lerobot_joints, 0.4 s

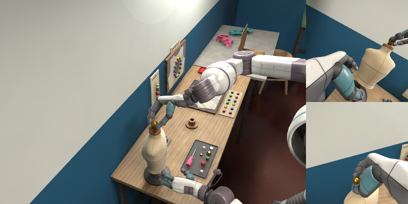R joints 89 19 -80 114 29 -73 124, 646 242 1142, 15 69 -71, 98 -21 -1, 21, tips 22 35 153, 34 77 155, 9 77 154. L joints -15 22 5 131 -5 -27 95, 521 284 931, 73 -54 -42, -64 -75 -15, 71, tips 21 -12 153, 30 -104 155, 6 -104 154. Torso joints 530. Base. Camera 127 926 1919, 48 -63 -61, -81 -59 -4
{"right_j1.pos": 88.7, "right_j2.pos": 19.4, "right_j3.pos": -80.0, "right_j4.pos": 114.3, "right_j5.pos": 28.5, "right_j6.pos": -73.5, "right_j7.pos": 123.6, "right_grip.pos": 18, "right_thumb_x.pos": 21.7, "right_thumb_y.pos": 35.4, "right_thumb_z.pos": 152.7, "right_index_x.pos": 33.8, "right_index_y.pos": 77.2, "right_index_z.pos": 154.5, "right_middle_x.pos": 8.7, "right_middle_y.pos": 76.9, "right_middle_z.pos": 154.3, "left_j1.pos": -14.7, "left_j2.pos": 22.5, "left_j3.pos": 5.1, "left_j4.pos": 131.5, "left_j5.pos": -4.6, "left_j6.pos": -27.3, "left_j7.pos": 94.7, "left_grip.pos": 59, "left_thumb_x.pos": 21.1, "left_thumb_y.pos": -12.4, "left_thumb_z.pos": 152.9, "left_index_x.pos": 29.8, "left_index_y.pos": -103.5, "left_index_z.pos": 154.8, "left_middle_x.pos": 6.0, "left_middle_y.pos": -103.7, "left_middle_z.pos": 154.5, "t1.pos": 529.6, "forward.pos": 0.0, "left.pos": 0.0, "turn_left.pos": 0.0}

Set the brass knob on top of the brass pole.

{"right_j1.pos": 88.4, "right_j2.pos": 19.5, "right_j3.pos": -80.5, "right_j4.pos": 114.1, "right_j5.pos": 28.0, "right_j6.pos": -73.0, "right_j7.pos": 123.8, "right_grip.pos": 6, "right_thumb_x.pos": 22.6, "right_thumb_y.pos": 49.1, "right_thumb_z.pos": 149.3, "right_index_x.pos": 32.5, "right_index_y.pos": 69.7, "right_index_z.pos": 152.4, "right_middle_x.pos": 8.2, "right_middle_y.pos": 70.8, "right_middle_z.pos": 151.9, "left_j1.pos": -14.7, "left_j2.pos": 22.5, "left_j3.pos": 5.1, "left_j4.pos": 131.3, "left_j5.pos": -4.6, "left_j6.pos": -27.3, "left_j7.pos": 94.7, "left_grip.pos": 59, "left_thumb_x.pos": 21.0, "left_thumb_y.pos": -12.8, "left_thumb_z.pos": 152.8, "left_index_x.pos": 29.8, "left_index_y.pos": -103.3, "left_index_z.pos": 154.4, "left_middle_x.pos": 6.0, "left_middle_y.pos": -103.5, "left_middle_z.pos": 154.4, "t1.pos": 530.0, "forward.pos": 0.0, "left.pos": 0.1, "turn_left.pos": 0.0}
